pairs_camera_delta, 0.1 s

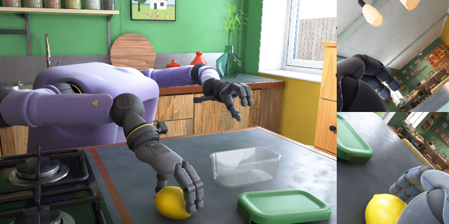R 15 164 600, 14 99 8, 63 -3 -77, 80, tips 17 -8 105, 26 88 107, 7 88 107. L 202 -8 875, 27 74 -61, -22 67 71, 44, tips 17 -10 106, 26 -70 107, 7 -70 107. Camera 329, 0 -97 -23

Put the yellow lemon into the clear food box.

R: position x=+0 y=+0 z=+0 grip=-21 thumb thumb_x=+0 thumb_y=+14 thumb_z=+1 index index_x=+0 index_y=-11 index_z=+0 middle middle_x=+0 middle_y=-11 middle_z=+0 | L: position x=+0 y=+0 z=+0 grip=-1 thumb thumb_x=+0 thumb_y=+0 thumb_z=+0 index index_x=+0 index_y=+0 index_z=+0 middle middle_x=+0 middle_y=+0 middle_z=+0
